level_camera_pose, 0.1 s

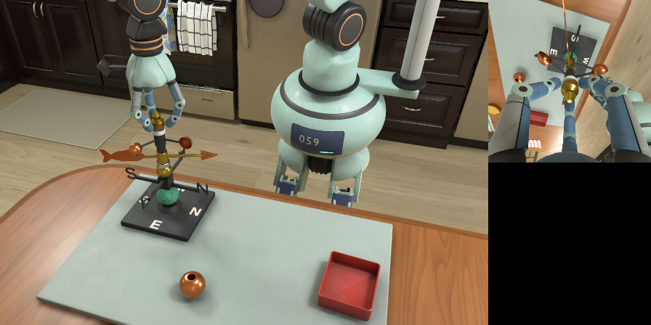R -184 453 775, 0 100 -1, 56 1 83, 32, tips 0 -24 146, 21 12 146, -21 12 146. Base. Camera 720, 0 59 81, 100 1 0
R454613444500600499556501583032t500500500i500500500m500500500 B500500500

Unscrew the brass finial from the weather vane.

R454613444500600499570501572032
